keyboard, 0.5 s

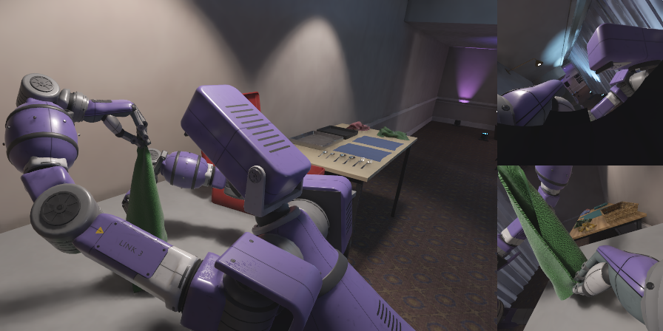R -231 461 858, 58 57 -58, -70 0 -71, 0, tips 15 38 126, 22 53 126, 4 51 126, -12 48 122. L -233 223 793, 50 82 28, -71 57 -41, 0, tips 20 -44 124, 22 -58 128, 5 -45 123, -13 -47 122. Base. Camera 604, 3 31 95, 100 -9 0

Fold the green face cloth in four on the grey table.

R> thumb 7 42 -29 index -4 -25 -14 middle 1 -11 -8
